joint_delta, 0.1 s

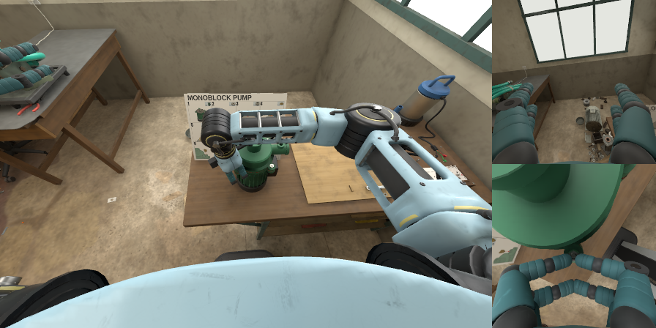R joints 79 12 -90 100 -106 94 61, 400 19 194, 8 -9 -99, -89 -45 -3, 3, tips 19 -10 109, 19 9 109, -19 5 106, -19 -5 106. L joints -7 47 47 137 -128 60 -83, 477 427 527, 100 4 -7, 3 -99 -14, 112, tips 19 66 131, 19 -66 131, -19 -66 131, -19 66 131. Torso joints 768. Base. Camera 122 -3 674, 53 -4 -84, -8 -100 0

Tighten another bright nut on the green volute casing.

R491499509492492502607497t500499500i500501500m500501500r500499500 L500500499500500500500500i500500500m500500500 B500500500
